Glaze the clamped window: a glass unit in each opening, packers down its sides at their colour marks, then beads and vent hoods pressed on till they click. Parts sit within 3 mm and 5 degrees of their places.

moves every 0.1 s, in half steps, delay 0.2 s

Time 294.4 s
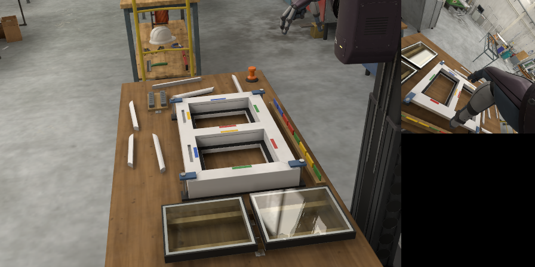C531 R563594538500600500400500500081t513489603i520589604m505590605r492533556l482533550e592526602

R511502494484508485500
R518500492473514476500
R525498490464520465500e458508538
R526492489458526457500e445514547
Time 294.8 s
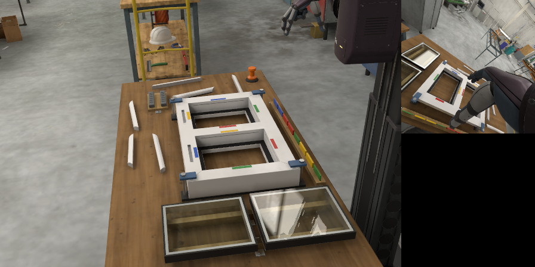C531 R566594536509599489401510505081t513489603i520589604m505590605r492533556l482533550e590526605

R529486488451534446500e437522556
R529476488446544434500e433528566
R528462490444552421500e428538575
R520450496445558411500e424550582
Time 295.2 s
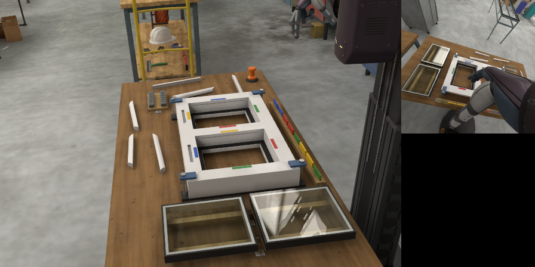C531 R573589532538577449418553519081t513489603i520589604m505590605r492533556l482533550e578530615

R509438505446564398500e421564593
R491428516449570388500e424578601
R471424530453574375500e433594606
R449426546459574362500e443610610
